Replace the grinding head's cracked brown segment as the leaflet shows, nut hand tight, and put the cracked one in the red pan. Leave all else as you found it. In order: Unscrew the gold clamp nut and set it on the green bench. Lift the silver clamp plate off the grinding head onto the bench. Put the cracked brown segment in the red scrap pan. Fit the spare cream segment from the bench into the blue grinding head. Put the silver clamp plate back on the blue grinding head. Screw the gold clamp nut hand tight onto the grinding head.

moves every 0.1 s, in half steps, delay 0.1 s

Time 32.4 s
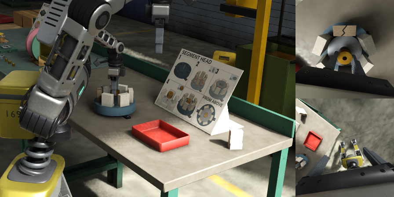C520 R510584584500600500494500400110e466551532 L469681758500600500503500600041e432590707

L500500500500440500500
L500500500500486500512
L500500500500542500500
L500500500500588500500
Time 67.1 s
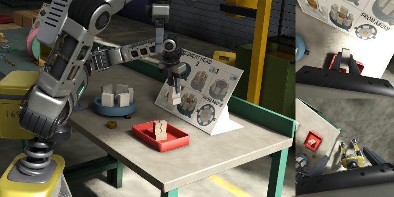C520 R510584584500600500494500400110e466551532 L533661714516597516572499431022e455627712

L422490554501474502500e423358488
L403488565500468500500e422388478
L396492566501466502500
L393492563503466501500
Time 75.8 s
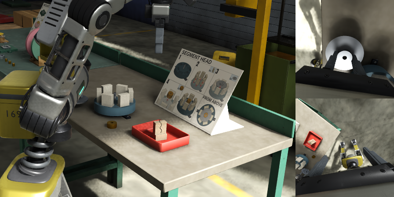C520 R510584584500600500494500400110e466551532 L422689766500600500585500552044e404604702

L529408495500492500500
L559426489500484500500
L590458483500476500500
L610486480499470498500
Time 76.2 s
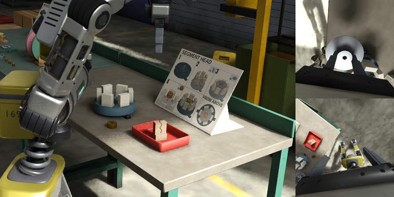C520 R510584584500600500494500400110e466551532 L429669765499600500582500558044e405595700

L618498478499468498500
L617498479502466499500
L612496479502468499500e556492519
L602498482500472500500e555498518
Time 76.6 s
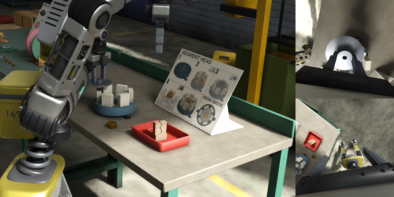C520 R510584584500600500494500400110e466551532 L453668761500600500566500575044e415591703

L569506487499480498500e538506515
L535514494499490498500
L510508497502496499500
L502500499
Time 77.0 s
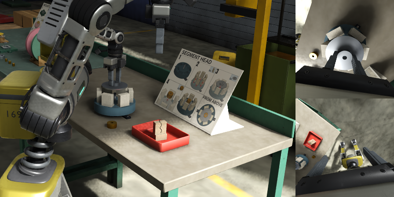C520 R510584584500600500494500400110e466551532 L469671758500600500554500584044e424592707

hold
hold
L497504499
L497514499499500498500
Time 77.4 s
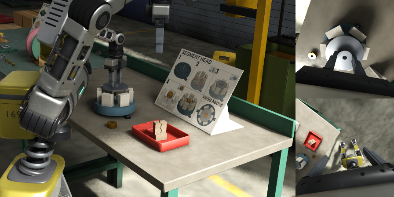C520 R510584584500600500494500400110e466551532 L469671758500600500553500585044e424592707

L497520499
L500522500
L500524500
L499524498
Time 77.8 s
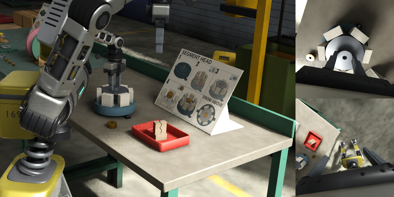C520 R510584584500600500494500400110e466551532 L469676758501600500553500585044e424594707

L499526498
L500528500
L500526500
L499520498
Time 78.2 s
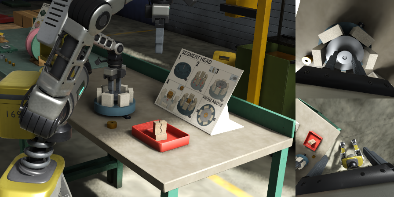C520 R510584584500600500494500400110e466551532 L469684758501600500553500585044e426598709

L499510498
hold
hold
hold
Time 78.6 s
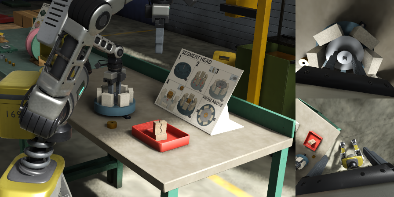C520 R510584584500600500494500400110e466551532 L469686758501600500553500585044e427598709

L500500500500500500517
hold
hold
hold
L500496500
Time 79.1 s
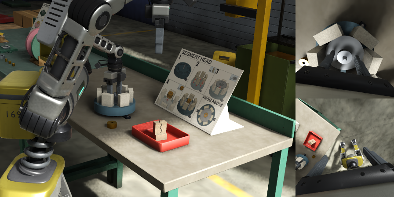C520 R510584584500600500494500400110e466551532 L469686758501600500553500585061e427598709

L499484498
L499464498
L500442500
L500434482500502500500
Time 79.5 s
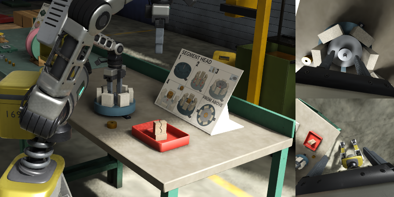C520 R510584584500600500494500400110e466551532 L469681758501600500553500585061e426597709

L501442451500506500500
L499464420500510500500
L500488400500512500500
L502502390498514501500
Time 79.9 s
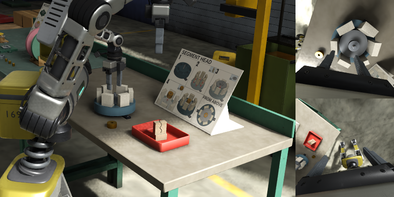C520 R510584584500600500494500400110e466551532 L469671742501600500559499581061e417585701

L501506388498516501500
L500512391500516500500
L501524393500514500500
L501546411498510501500
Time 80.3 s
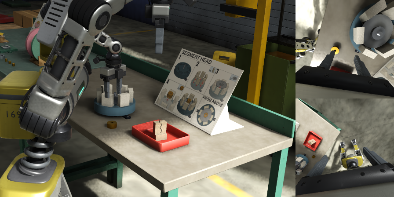C520 R510584584500600500494500400110e466551532 L469674718500600501568499574061e413579695

L501568442498508501500
L500572469
L500554487
L501530497
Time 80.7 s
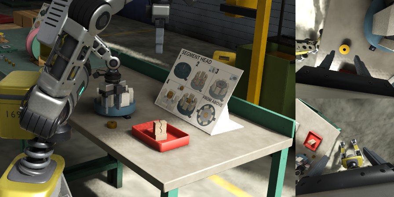C520 R510584584500600500494500400110e466551532 L469686710500600500570500571061e418580698

L500512500
hold
hold
L500514500
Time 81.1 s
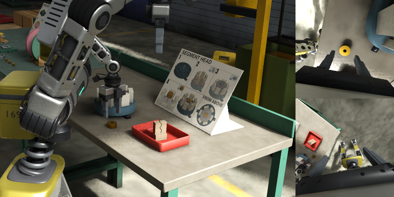C520 R510584584500600500494500400110e466551532 L469689710500600500570500571061e420582700

L500530500
L500544500
L498550501
L500544500
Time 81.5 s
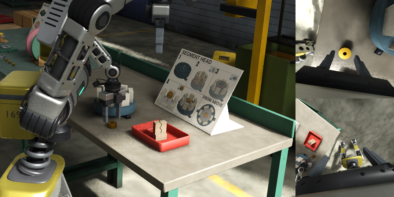C520 R510584584500600500494500400110e466551532 L469697710500600500570500571061e425586704

L500530500
L500514500
hold
hold
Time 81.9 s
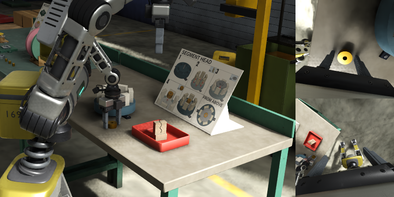C520 R510584584500600500494500400110e466551532 L469701710500600500570500571061e427588705

L500500500500500500470
hold
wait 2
L500498500
L500486500
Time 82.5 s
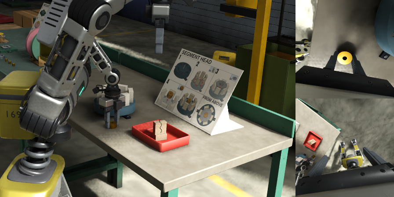C520 R510584584500600500494500400110e466551532 L469701710500600500570500571041e427588705

L500466500
L500438500
L501412502
L501400506500496500500e447462459
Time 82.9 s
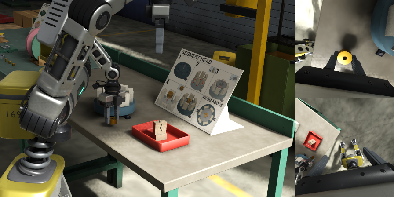C520 R510584584500600500494500400110e466551532 L469692710500600500570500571041e421581700

L500402518500486500500
L499422549499462498500
L500446582500438500500
L501472604500424500500
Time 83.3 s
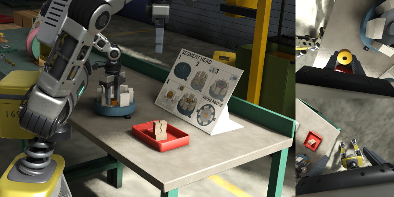C520 R510584584500600500494500400110e466551532 L469674715500600500560500580041e414577695

L501490613500418500500
L500498614500414500500
L499500612501414502500
L500506605503420501500
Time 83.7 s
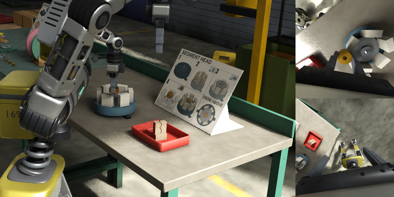C520 R510584584500600500494500400110e466551531 L469671738500600499503501600041e420580699

L501514593503432501500
L499524558502456499500
L499528525502482499500
L498518505503496501500
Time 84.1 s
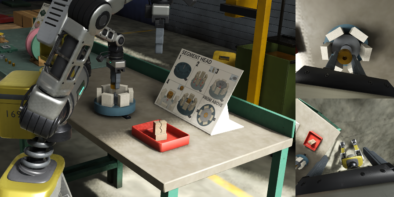C520 R510584584500600500494500400110e466551531 L469674757500600499456501590041e429588706

hold
hold
hold
L500508500
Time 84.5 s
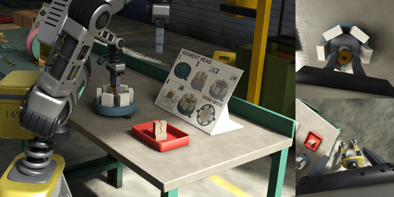C520 R510584584500600500494500400110e466551531 L469676758500600500454500589041e430589706

L502518499
L502524499
L500520500
L500512500
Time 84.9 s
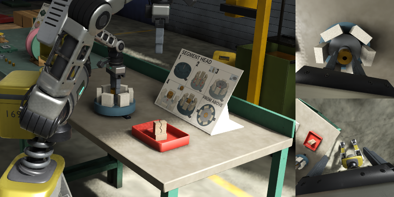C520 R510584584500600500494500400110e466551531 L469680758500600500454500589041e430591707

hold
hold
L500502500500544500500
L500502500500588500500
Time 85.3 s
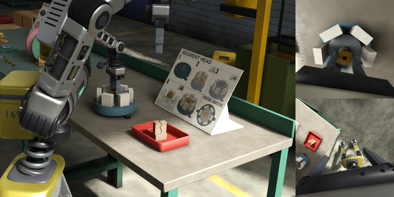C520 R510584584500600500494500400110e466551531 L469681758500600500465500594041e430592708

L500502500500606500500
L500502500500606500500
L500502500500606500500
L500502500500606500500
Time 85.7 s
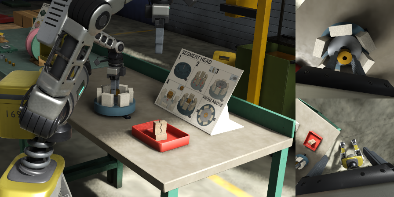C520 R510584584500600500494500400110e466551531 L469681758500600500533500594041e427594708

L500502500500606500500
L500502500500606500500
L500502500500606500500
L500502500500606500500
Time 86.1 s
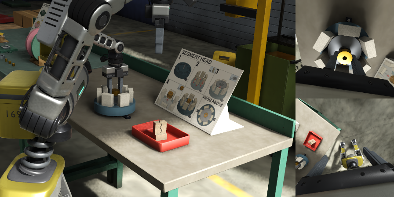C520 R510584584500600500494500400110e466551531 L469681758500600500590500543041e425597708

L500502500500606500500
L500502500500606500500
L500502500500606500500
L500502500500606500500
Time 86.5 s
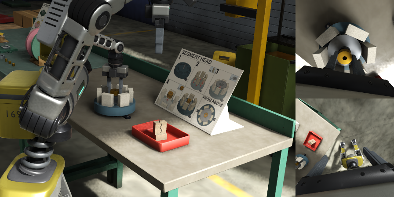C520 R510584584500600500494500400110e466551531 L469681758500600500594500466041e423600709

L500502500500606500500
L500502500500608500500
L500502500500606500500
L500502500500606500500
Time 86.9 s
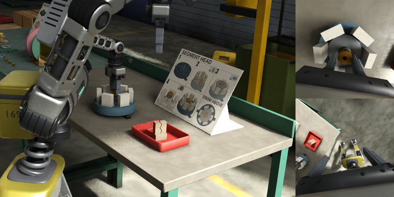C520 R510584584500600500494500400110e466551531 L469681758500600500541500409041e421602709

L500502500500606500500
L500502500500606500500
L500502500500606500500
L500502500500606500500
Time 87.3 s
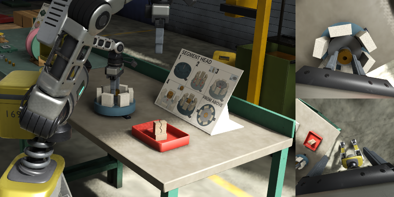C520 R510584584500600500494500400110e466551531 L469681758500600500465500406041e420604709

L500502500500606500500
L500502500500606500500
L500502500500606500500
L500502500500606500500
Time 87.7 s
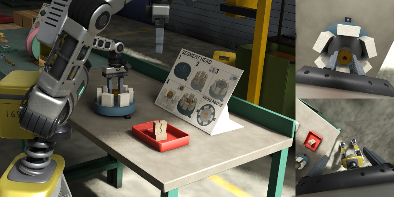C520 R510584584500600500494500400110e466551531 L469681758500600500409500459041e419606709

L500502500500606500500
L500502500500600500500
L500502500500564500500
L500502500500516500512
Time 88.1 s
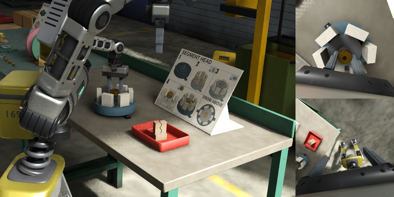C520 R510584584500600500494500400110e466551531 L469681758500600500405500531041e419608709

L500502500500458500500
L500502500500412500500
L500500500500392500500
L500498500500388500500
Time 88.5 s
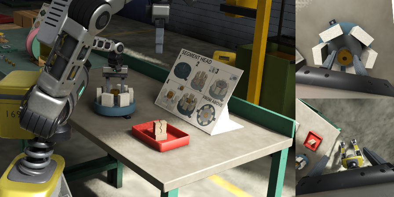C520 R510584584500600500494500400110e466551531 L469681758500600500400500493053e419607709

L500498500500388500500
L500500500500388500500
L500500500500388500500
L500500500500388500500
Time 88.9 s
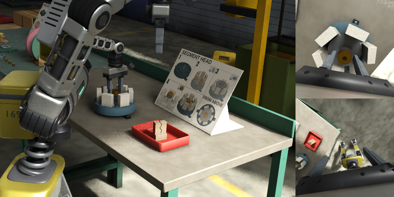C520 R510584584500600500494500400110e466551532 L469681758500600500438500421053e420605709

L500500500500390500500
L500500500500390500500
L500500500500388500500
L500500500500388500500
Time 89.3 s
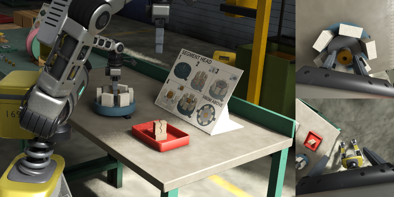C520 R510584584500600500494500400110e466551532 L469681758500600500516500401053e421603709

L500500500500390500500
L500498500500390500500
L500498500500388500500
L500500500500388500500
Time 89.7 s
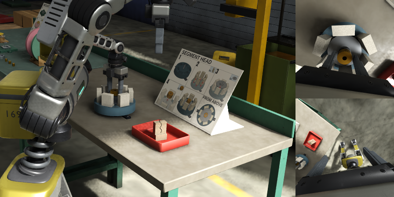C520 R510584584500600500494500400110e466551532 L469681758500600500589500455053e423600709

L500500500500388500500
L500500500500390500500
L500500500500390500500
L500500500500388500500
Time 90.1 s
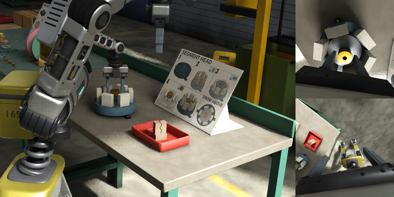C520 R510584584500600500494500400110e466551532 L469681757500600500594500535053e425597709

L500500500500388500500
L500500500500390500500
L500500500502390499500
L500500500502390499500
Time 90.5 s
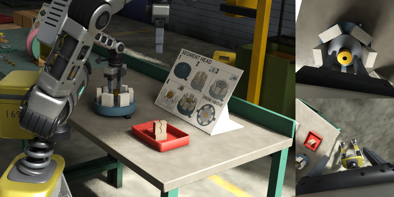C520 R510584584500600500494500400110e466551532 L469681758500600500547500588053e427595708

L500500500500388500500
L500500500499396498500
L500500500500436500500
L500500500500476500500
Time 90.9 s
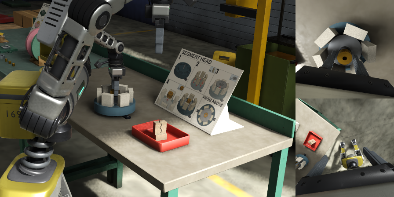C520 R510584584500600500494500400110e466551532 L469681758500600500472500596053e430592708

hold
hold
L500500500500544500477
L500500500500588500500
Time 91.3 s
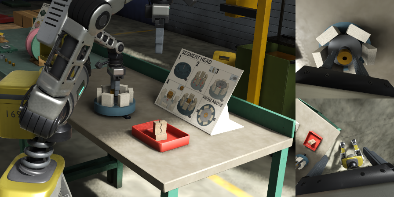C520 R510584584500600500494500400110e466551531 L469681758500600500479500598041e429592708

L500500500500604500500
L500500500500602500500
L500500500500602500500
L500500500500604500500
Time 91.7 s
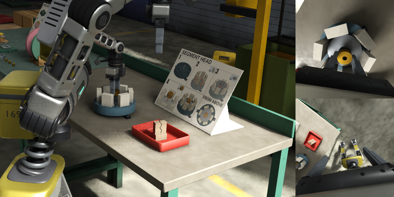C520 R510584584500600500494500400110e466551531 L469681758500600500553500585041e426595708

L500500500500604500500
L500500500500604500500
L500500500500604500500
L500500500500604500500
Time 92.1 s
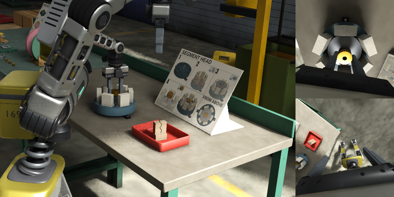C520 R510584584500600500494500400110e466551531 L469681758500600500597500523041e424598709

L500500500500602500500
L500500500500602500500
L500500500500604500500
L500500500500604500500
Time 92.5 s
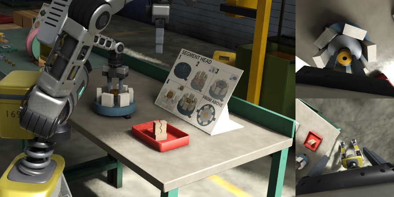C520 R510584584500600500494500400110e466551531 L469681758500600500591500458041e423600709

L500500500500604500500
L500500500500604500500
L500500500500604500500
L500502500500602500500
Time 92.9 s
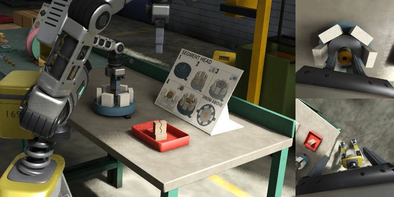C520 R510584584500600500494500400110e466551531 L469681758500600500535500406041e421602709

L500502500500602500500
L500502500500604500500
L500502500500604500500
L500502500500604500500
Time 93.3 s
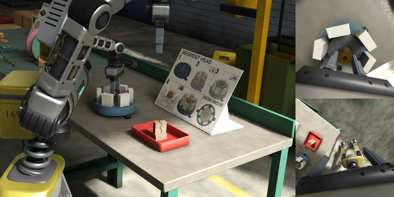C520 R510584584500600500494500400110e466551531 L469681758500600500460500408041e420604709

L500502500500604500500
L500502500500604500500
L500502500500602500500
L500502500500602500500
